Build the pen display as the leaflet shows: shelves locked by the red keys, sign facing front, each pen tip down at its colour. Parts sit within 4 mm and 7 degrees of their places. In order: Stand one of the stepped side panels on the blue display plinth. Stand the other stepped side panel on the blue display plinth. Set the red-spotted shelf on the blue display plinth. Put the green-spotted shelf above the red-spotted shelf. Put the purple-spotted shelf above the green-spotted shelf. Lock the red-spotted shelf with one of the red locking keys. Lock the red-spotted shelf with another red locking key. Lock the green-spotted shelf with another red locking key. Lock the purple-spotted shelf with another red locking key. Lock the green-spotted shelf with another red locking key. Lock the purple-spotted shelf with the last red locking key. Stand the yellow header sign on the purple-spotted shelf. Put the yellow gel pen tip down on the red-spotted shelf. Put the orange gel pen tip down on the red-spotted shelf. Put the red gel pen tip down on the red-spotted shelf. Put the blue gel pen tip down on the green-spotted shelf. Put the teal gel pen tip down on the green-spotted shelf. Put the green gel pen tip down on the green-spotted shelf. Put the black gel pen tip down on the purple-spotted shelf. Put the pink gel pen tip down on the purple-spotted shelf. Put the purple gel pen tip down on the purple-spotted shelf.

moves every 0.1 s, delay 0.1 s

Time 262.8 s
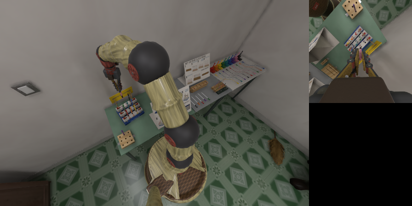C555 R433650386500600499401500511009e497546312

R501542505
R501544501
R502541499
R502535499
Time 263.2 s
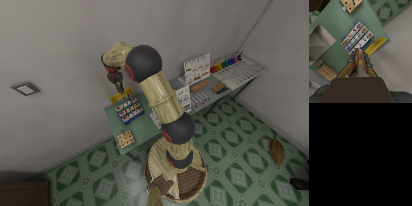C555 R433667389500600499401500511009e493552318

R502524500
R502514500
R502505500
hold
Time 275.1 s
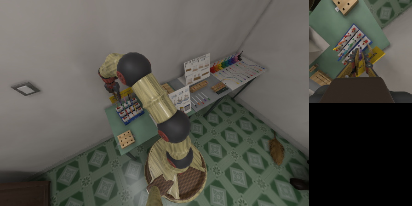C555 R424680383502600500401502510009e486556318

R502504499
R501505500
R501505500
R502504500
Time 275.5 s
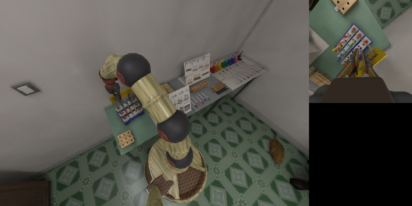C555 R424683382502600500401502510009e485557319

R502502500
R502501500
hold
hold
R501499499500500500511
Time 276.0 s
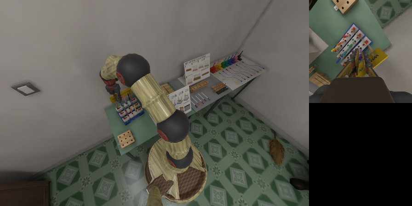C555 R424684383501600500401501510009e485558319

hold
hold
hold
R502498500
hold
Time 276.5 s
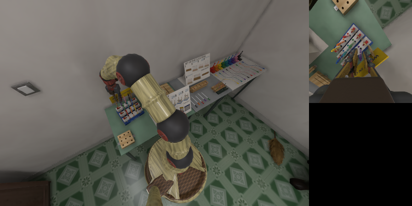C555 R424684382502600500401502510021e485558319

hold
hold
R501497500
R501493500
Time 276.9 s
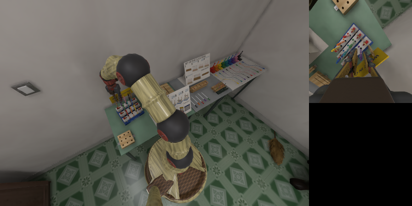C555 R424684382502600500401502510021e485558319

R501486500
R502475499
R502465499500500500540
R502459499
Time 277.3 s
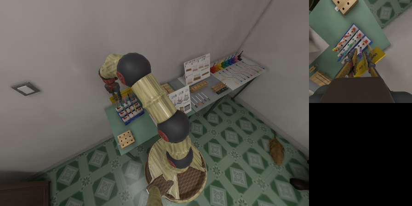C555 R424678382501600500401501510021e488554317

R501458500
R501463500
R501470500
R502480500
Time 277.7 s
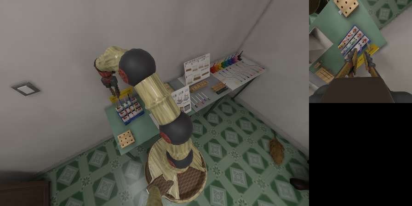C555 R424663383502600500401502510024e491550314

R502487500
hold
R501496500
hold
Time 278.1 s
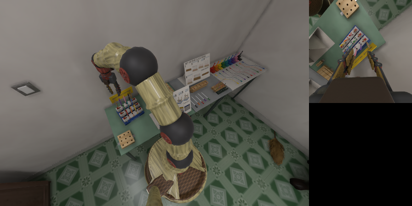C555 R424659383502600500401502510057e491549313

hold
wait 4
R507502498500500501460
R514507497
R526515495500501501500
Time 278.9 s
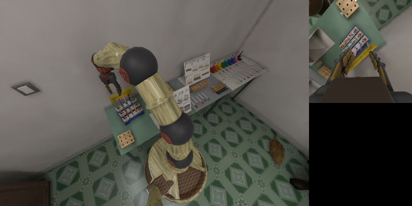C555 R425659382501600500401501510061e493549312

R535521494500502500500
R543527493500503500500
R545529493500503500500
R543529493500503501500
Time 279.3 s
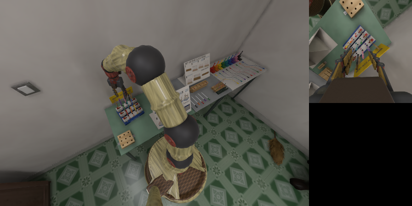C555 R439669380501600500401501513050e499547311

R538527493501503500500
R530525494
R521524496
R513525498500500500500
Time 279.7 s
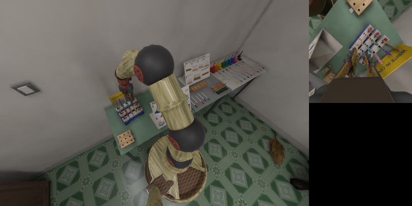C555 R452680378500600500401500516021e502547311

R509524499
R506519499
R503512499
hold
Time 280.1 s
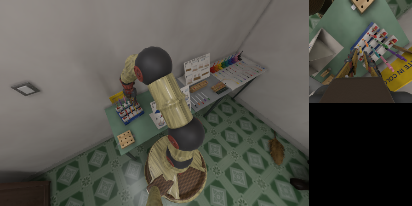C555 R455690377500600500401500516021e501550314

R501501499
hold
hold
hold
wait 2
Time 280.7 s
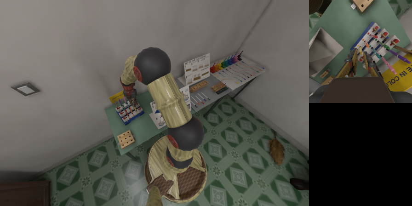C555 R455691377500600500401500516021e501550314

R501500499502500498500
R500503499503501497500
R499508499503500497500
R500512499503500498500
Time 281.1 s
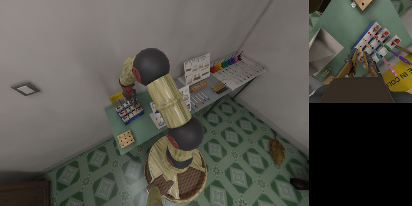C555 R454693377503600503401503516021e499551314

R500517500
R501518500
R502515500
R502509500500500500500
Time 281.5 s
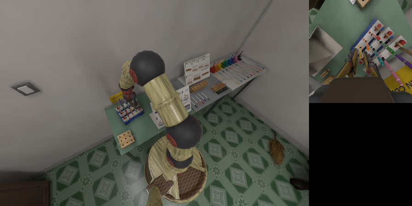C555 R454700377504600505401503516021e496554317

hold
hold
hold
R501499499500500500488
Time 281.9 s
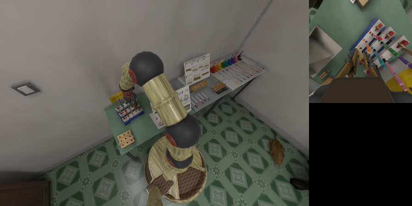C555 R454701377504600505401504516021e496555317

hold
hold
hold
R502498500
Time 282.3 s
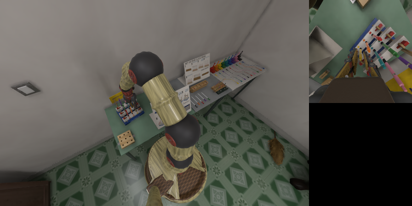C555 R454701377505600505401504516017e496555317

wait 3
R501498500
hold
hold
R501493500
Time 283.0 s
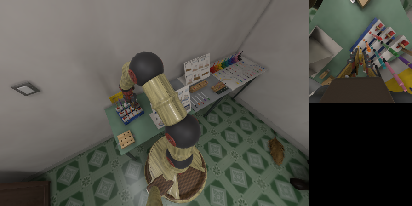C555 R454701377505600505401504516010e496555317

R502488500
R502481500
R503479499
R503482501499500502500
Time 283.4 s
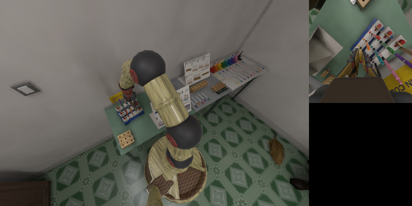C555 R455695377504600505401504516010e498552315

R504489503497500503500
R505498504496500503500
R504501504497500503500
R504502502498500502500
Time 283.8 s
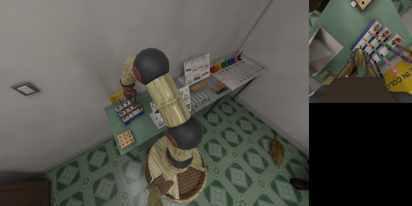C555 R455694379501600501401501516010e500552316

hold
hold
R501498499
hold
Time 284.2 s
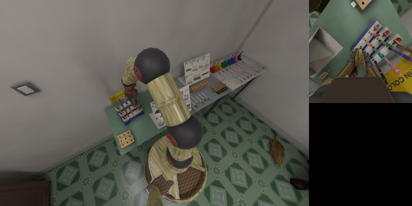C555 R456694379500600500401500516010e500552317

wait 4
R501499499
R500500499
R500502499500500499500
R500503499
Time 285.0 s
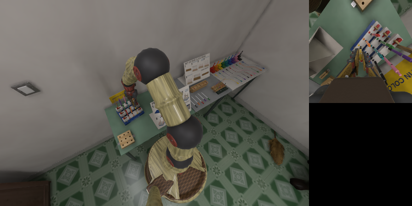C555 R456694379500600500401500516010e500552317

R500504499501500499500
R500504500
R501504500
R501504500
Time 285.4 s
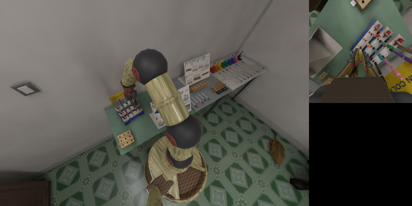C555 R455697379501600501401501516010e498553318

R502505500
R502505499
R502505499
R501505500
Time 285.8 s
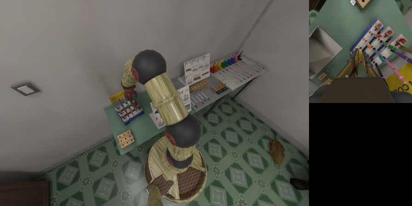C555 R455699378501600501401501516010e498554318

R501504500
R501503500
R502501499
R502500499
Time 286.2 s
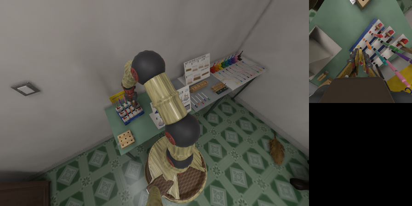C555 R455701378501600501401501516010e497555319

hold
hold
R501499500500500500510
hold
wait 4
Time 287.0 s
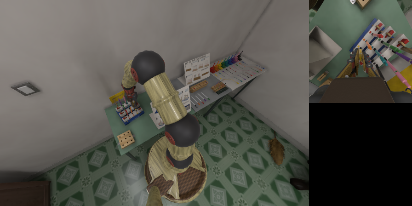C555 R455701379501600501401501516010e497555320

hold
hold
hold
hold
